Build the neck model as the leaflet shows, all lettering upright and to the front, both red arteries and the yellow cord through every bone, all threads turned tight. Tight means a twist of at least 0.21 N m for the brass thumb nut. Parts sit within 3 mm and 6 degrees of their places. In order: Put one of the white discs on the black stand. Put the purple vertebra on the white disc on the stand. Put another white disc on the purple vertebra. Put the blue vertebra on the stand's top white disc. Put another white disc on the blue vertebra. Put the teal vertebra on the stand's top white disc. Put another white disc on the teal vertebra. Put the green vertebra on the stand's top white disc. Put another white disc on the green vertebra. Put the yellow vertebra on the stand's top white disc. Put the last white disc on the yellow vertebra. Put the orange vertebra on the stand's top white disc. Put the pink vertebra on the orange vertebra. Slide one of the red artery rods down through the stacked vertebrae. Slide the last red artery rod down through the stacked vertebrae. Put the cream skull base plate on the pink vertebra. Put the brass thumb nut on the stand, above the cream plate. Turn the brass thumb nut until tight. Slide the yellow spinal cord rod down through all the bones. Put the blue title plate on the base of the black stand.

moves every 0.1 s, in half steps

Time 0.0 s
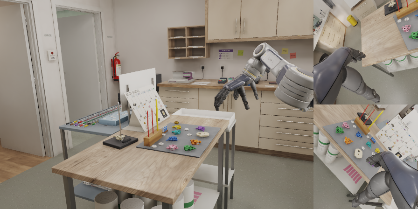C513 R625579605500600500401500516096t515488623i521606624m504606625r487607622l472604602e702584588 L573565496500600500599500484096t515512623i521394624m504394625r487393622l472396602e593533415

R502498497 L502498497
L504498482
L508496458
L511494425
L515490394e514506404
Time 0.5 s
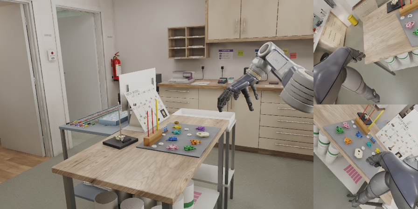C513 R626579605500600500401500516096t515488623i521606624m504606625r487607622l472604602e702584588 L574564488500600500599500484096t515512623i521394624m504394625r487393622l472396602e594533407

L518490377e524510389
L520490371e528528390
L520490371e530550397
L520490371
L520490371
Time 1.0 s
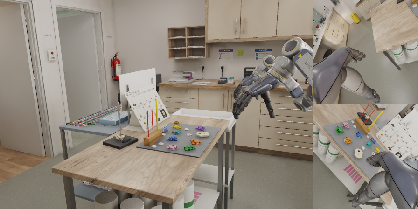C513 R625579605500600500401500516096t515488623i521606624m504606625r487607622l472604602e702584588 L579561450500600500599500484096t515512623i521394624m504394625r487393622l472396602e603542377

L520488368e572540399
L520490368e605514392
L520490368e638494392
L520488371e652490411
L520488371e638514435
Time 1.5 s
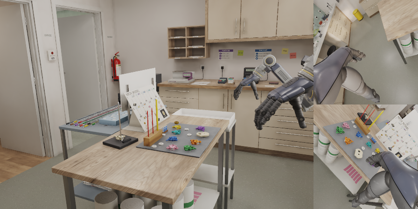C513 R626579604500600500401500516096t515488623i521606624m504606625r487607622l472604602e702584588 L584558414500600500599500484096t515512623i521394624m504394625r487393622l472396602e634546349

L519490372e606540459
L517492378e580548476
L514494399e560540486
L511494427
L508494458
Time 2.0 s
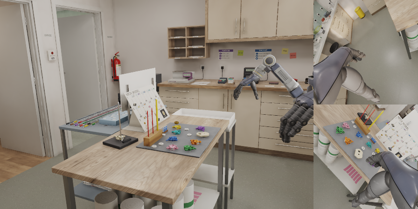C513 R625579604500600500401500516096t515488623i521606624m504606625r487607622l472604602e701584588 L588557389500600500599500484096t515512623i521394624m504394625r487393622l472396602e655556343

hold
hold
L503500500
hold
Rm500498500
Ri498500500m500481499r500489501l500498501
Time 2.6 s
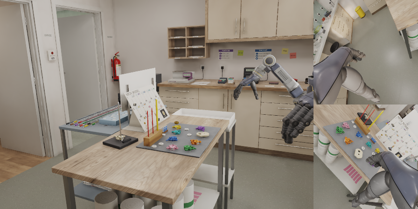C513 R625579605500600500401500516096t515488623i521606624m504606625r487607622l472604602e701584588 L588556387500600500599500484096t515512623i521394624m504394625r487393622l472396602e656557343

Ri496500500m500456485r500458494l502476507
Ri495500500m502445462r502437467l506446496
Rm502458456r503449447l507439468
Ri498500500m502482469r502476456l505461455
Rr501496479l501489465
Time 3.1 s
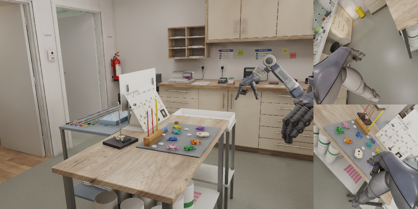C513 R626579605500600500401500516072t515488623i516604624m506545585r490540581l478542587e702584588 L588556387500600500599500484096t515512623i521394624m504394625r487393622l472396602e656557343

Rm500499494l500501483
Rm500500495r500500498
Rr500501496l501500497
R502496501502502501500
R502490507505504504500r500500498e493506499
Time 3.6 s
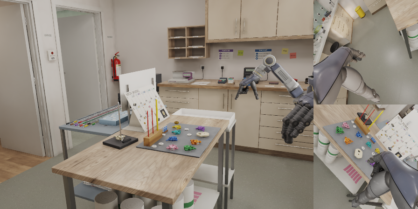C513 R625579605500600501401500516072t515488623i516605624m506544574r490540567l479539560e702584588 L588556387500600500599500484096t515512623i521394624m504394625r487393622l472396602e656557343

R504486511506506505500r500500499e487506500
R504482514509510505500e487510500
R508476516512512507500e483512499
R511470521513516510500e478514498
R515466527513520513500e476516499
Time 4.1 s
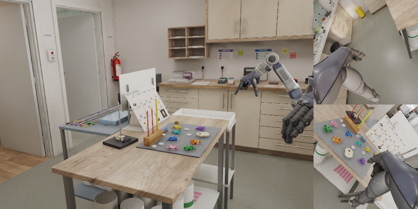C513 R627573610494599510404491526072t515488623i516605624m506544574r490540566l479539560e697587588 L588556387500600500599500484096t515512623i521394624m504394625r487393622l472396602e656557343

R521464529514524514500e474518497
R528462532513528516500e470520496
R537462534511534519500e464522494
R547464537510540520500e465524493
R557468537507544521500e463524492
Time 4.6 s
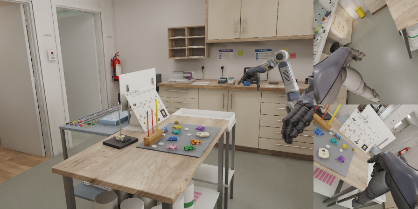C513 R634563620483595524419472551072t515488623i516605624m506544574r490540566l479539560e689593586 L588556387500600500599500484096t515512623i521394624m504394625r487393622l472396602e656557343

R571476536503546522500e460524489
R585484534500550523500e461524487
R599494532500552523500e464522487
R612502529498552522500e466518488
R620508526497550520500e469512491
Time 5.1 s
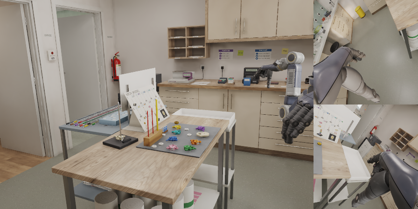C513 R659560630476591534458458581072t515488623i515605624m506544574r490540566l479539560e679599583 L588557387500600500599500484096t515512623i521394624m504394625r487393622l472396602e656557343

R628508519500548516500e474504495
R634508514503544512500e474496500
R633506508507542511500e475486506
R628506502508540509500e471480511
R621508496508538509500e470470515
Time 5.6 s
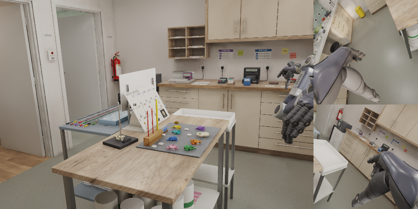C513 R694562633479586547500452588072t515488623i515605624m506544574r490540566l479539560e671597584 L588557387500600500599500484096t515512623i521394624m504394625r487393622l472396602e656557343

R610514490504536511500e469464516
R598526486501534511500e466460514
R586540481496530512500e464458513
R571554477492526514500e463460512
R555564475489524514500e465460508
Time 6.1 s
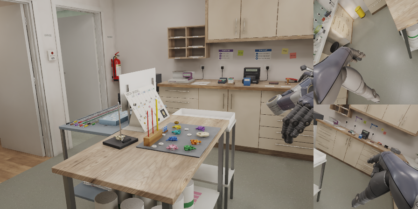C513 R719572629483584551532456584072t515488623i516605624m506544574r490540566l479539560e663586588 L588556387500600500599500484096t515512623i521394624m504394625r487393622l472396602e656557343

R539572473484520513500e465460506
R524578473482514514500e471458505
R511580473480510512500e470464502
R499578472480508512500e473468499
R491574473480504512500e477466500
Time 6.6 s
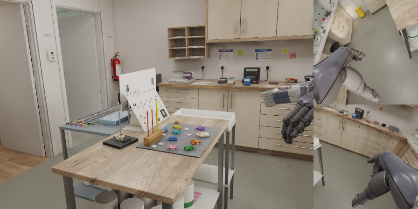C513 R724593621477589539548475584072t515488623i515605624m506544574r490540566l479539560e654576589 L588556387500600500599500484096t515512623i521394624m504394625r487393622l472396602e656557343

R483568474480500512500e480470500
R479560475481500511500e480478497
R477552477483498509500e484478498
R479544481485496509500e490480500
R482534484489498507500e491484498
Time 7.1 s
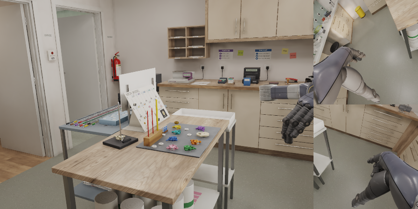C513 R718609615468591525549493587072t515488623i516605624m506544574r490540566l479539560e650569588 L588557387500600500599500484096t515512623i521394624m504394625r487393622l472396602e656557343

R484526488491498505500e490490497
R489518491e497492498
R497508495
R501502498499500502500
hold
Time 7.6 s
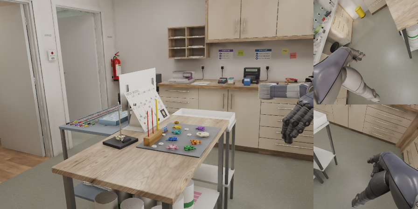C513 R714614612464591519548500588072t515488623i516605624m506544574r490540566l479539560e648568588 L588556387500600500599500484096t515512623i521394624m504394625r487393622l472396602e656557343

R503498500
hold
R503496500 L503496500
R503484500e500486500 L503484500e503486500
R503470500e500468500 L503468500e503470500
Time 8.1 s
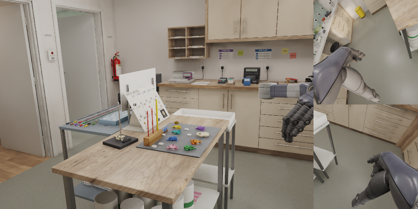C513 R714612612464591519547500588072t515488623i516605624m506544574r490540566l479539560e649566588 L588555387500600500599500484096t515512623i521394624m504394625r487393622l472396602e656555343

R503460500e500458500 L503460500e503462500
R503462500e500462500 L503462500e500464500
R501472498e498472499 L503472500e500472500
R501488498 L501488498e501490498
Le503498500
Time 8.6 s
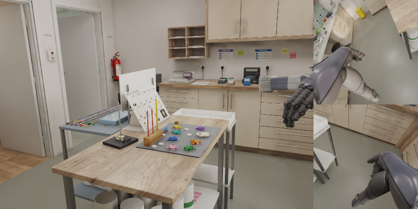C513 R714604612464591519548500588072t515488623i516605624m506544574r490540566l479539560e649558588 L588547387500600500599500484096t515512623i521394624m504394625r487393622l472396602e656547343

L503498500
hold
hold
B501499501
B505496505
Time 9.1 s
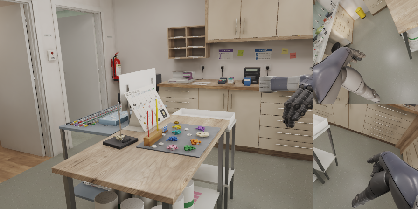C513 R714604612464591519547500588072t515488623i516605624m506544574r490540566l479539560e648558588 L588547387500600500599500484096t515512623i521394624m504394625r487393622l472396602e656547343

B511491512
B519486520
L495500506500500500500 B528480528
B535474535
B541470541
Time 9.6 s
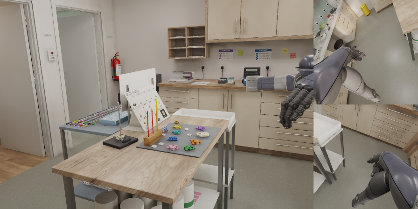C513 R691604624462591516540500592072t515488623i515605624m506544574r490540566l479539560e627558594 L585547388500600500600500493096t515512623i521394624m504394625r487393622l472396602e656547351

R496502505 B546468546
B550465551
B553463554
B554462555
B555462555
